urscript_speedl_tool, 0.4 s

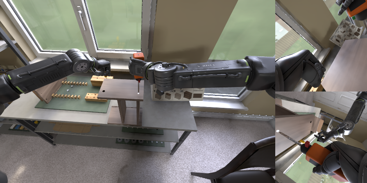R 4 311 444, 8 35 93, -100 5 7, 29, tips 13 16 106, 21 66 109, 4 48 100, -10 47 98, -28 71 93. L -157 402 498, 10 98 17, -48 20 -85, 0, tips 18 -37 68, 15 -39 104, 5 -37 62, -8 -34 56, -19 -32 51. Base. Head 4 47. Camera 1510, 0 73 68, 100 0 0

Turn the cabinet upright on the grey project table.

speedl(in_tool([-0.050, -0.003, -0.018, 0.00, 0.00, 0.00]), a=5) # right
rq_move(212) # right
set_thumb([0.000, 0.000, 0.000]) # right
set_index([0.000, 0.000, 0.000]) # right
set_middle([0.000, 0.000, 0.000]) # right
set_ring([0.000, 0.000, 0.000]) # right
set_little([0.000, 0.000, 0.000]) # right
speedl(in_tool([0.001, 0.001, -0.001, 0.00, 0.00, 0.00]), a=5) # left
rq_move(255) # left
set_thumb([0.000, 0.000, 0.000]) # left
set_index([0.000, 0.000, 0.000]) # left
set_middle([0.000, 0.000, 0.000]) # left
set_ring([0.000, 0.000, 0.000]) # left
set_little([0.000, 0.000, 0.000]) # left
set_base([0.000, 0.000, 0.000])
set_head([0.00, 0.00])
